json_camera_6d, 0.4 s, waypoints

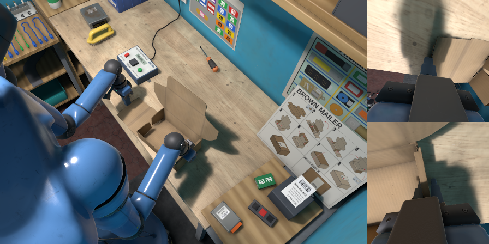R 33 148 1262, 29 33 90, 72 55 -43, 18. L -270 -95 1402, 12 59 80, 71 50 -48, 0. Base. Camera 1188, 0 -50 -87
{"right": {"position": [0.033, 0.148, 1.262], "rotation": [0.635, -0.769, 0.078, 0.716, 0.548, -0.432], "gripper": 0.018}, "left": {"position": [-0.270, -0.095, 1.402], "rotation": [0.689, -0.628, 0.362, 0.715, 0.505, -0.484], "gripper": 0.000}, "base": [0.000, 0.000, 0.000]}

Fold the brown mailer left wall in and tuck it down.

{"right": {"position": [0.033, 0.149, 1.266], "rotation": [0.619, -0.783, 0.065, 0.711, 0.523, -0.469], "gripper": 0.012}, "left": {"position": [-0.263, -0.099, 1.383], "rotation": [0.691, -0.625, 0.362, 0.635, 0.287, -0.717], "gripper": 0.000}, "base": [0.000, 0.000, 0.001]}
